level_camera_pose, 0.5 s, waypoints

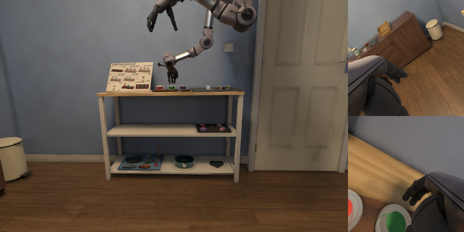R -22 35 1620, 2 100 1, 36 -1 93, 67, tips 15 6 124, 24 88 126, 5 88 125, -11 40 66, -27 38 60. L -46 -228 924, 0 100 0, 100 0 -2, 96, tips 15 12 123, 26 -105 124, 5 -106 125, -16 -106 122, -40 -102 103. Base. Camera 913, 0 20 98, 100 2 0
R495509655502600501536499593067t500500500i500500500m500500500r500500500l500500500 L488443481500600500600500498096t500500500i500500500m500500500r500500500l500500500 B500500500

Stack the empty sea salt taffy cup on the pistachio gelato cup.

R540505676516598486568500573068t500501500i500501500m500499500
